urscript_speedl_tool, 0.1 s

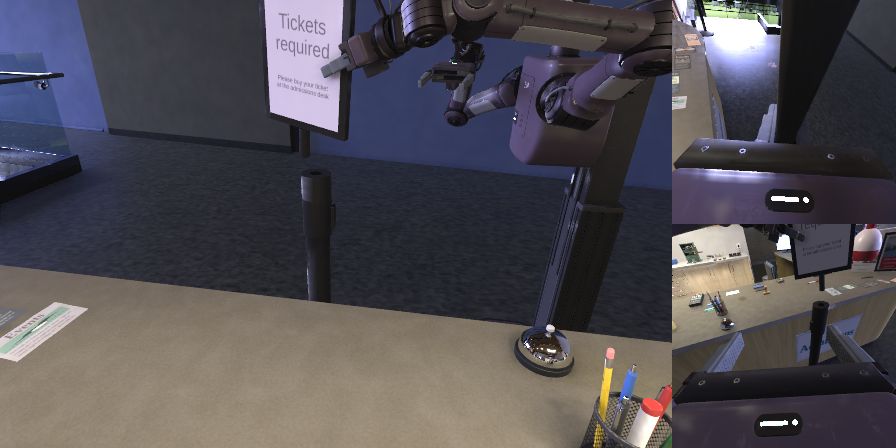R 295 127 1192, -51 24 -83, -85 -1 52, 110. L -9 62 844, -72 40 57, 59 -10 81, 16. Camera 1363, 0 42 91, 100 1 0

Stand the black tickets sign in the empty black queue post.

speedl(in_tool([0.000, 0.000, 0.000, 0.00, 0.00, 0.00]), a=5) # right
rq_move(0) # right
speedl(in_tool([0.059, 0.114, 0.054, -0.25, -0.45, 0.52]), a=5) # left
rq_move(255) # left
